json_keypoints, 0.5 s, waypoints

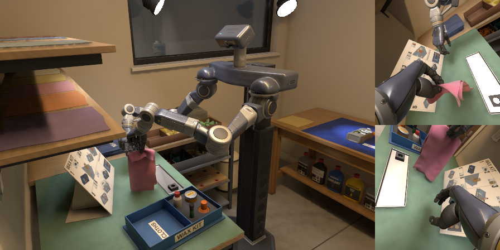R 535 -315 923, 0 0 -100, 53 85 0, 40, tips 15 19 125, 24 74 126, 6 75 126, -10 40 66, -22 39 60. L 561 -80 1039, 0 0 -100, -25 97 0, 1, tips 10 -36 125, 24 -50 125, 10 -54 126, -10 -43 56, -22 -42 51. Base. Camera 955 988 1576, -49 -80 -35, -85 53 -3
{"right": {"points": [534.4, -315.2, 1042.8, 518.7, -340.8, 922.8, 550.3, -289.8, 922.8], "thumb": [15.1, 19.3, 124.5], "index": [23.6, 74.0, 125.6], "middle": [6.4, 74.6, 125.6], "ring": [-10.0, 40.4, 65.8], "little": [-21.5, 39.0, 59.9]}, "left": {"points": [560.8, -80.0, 1159.3, 558.2, -69.5, 1039.3, 563.4, -89.7, 1039.2], "thumb": [10.2, -35.9, 124.7], "index": [24.2, -49.5, 125.3], "middle": [9.5, -54.0, 126.3], "ring": [-9.9, -42.8, 55.7], "little": [-21.9, -41.8, 50.9]}, "base": [0.0, 0.0, 0.000]}

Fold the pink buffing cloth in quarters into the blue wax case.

{"right": {"points": [534.4, -314.9, 1042.9, 518.6, -340.8, 922.9, 550.4, -289.5, 922.8], "thumb": [15.3, 19.1, 124.5], "index": [23.6, 74.4, 125.6], "middle": [6.3, 74.7, 125.6], "ring": [-10.0, 40.5, 65.3], "little": [-21.3, 39.0, 59.9]}, "left": {"points": [569.5, -62.2, 1225.0, 564.4, -52.9, 1105.0, 574.1, -70.4, 1104.9], "thumb": [17.4, -62.0, 114.6], "index": [20.9, -39.1, 120.8], "middle": [5.6, -40.3, 118.7], "ring": [-10.0, -42.5, 55.8], "little": [-21.3, -41.2, 50.7]}}
